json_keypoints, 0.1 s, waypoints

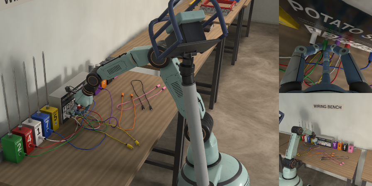R 597 29 44, 48 0 -88, -17 -98 -9, 5, tips 0 -17 145, 6 5 145, -4 5 142. Base. Camera -301 1491 1005, 32 -84 -45, -93 -37 3
{"arm": {"points": [539.5, 29.6, 149.1, 599.5, 41.6, 45.2, 595.3, 16.7, 42.9], "thumb": [0.0, -17.3, 145.3], "index": [6.3, 4.7, 145.1], "middle": [-4.0, 5.5, 141.8]}, "base": [0.0, 0.0, 0.000]}

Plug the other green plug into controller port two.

{"arm": {"points": [549.3, 28.8, 149.6, 610.7, 47.4, 46.4, 604.3, 9.4, 42.9], "thumb": [0.0, 8.7, 130.2], "index": [-22.8, -13.2, 118.1], "middle": [18.8, -10.5, 121.8]}, "base": [-0.2, -0.1, 0.000]}
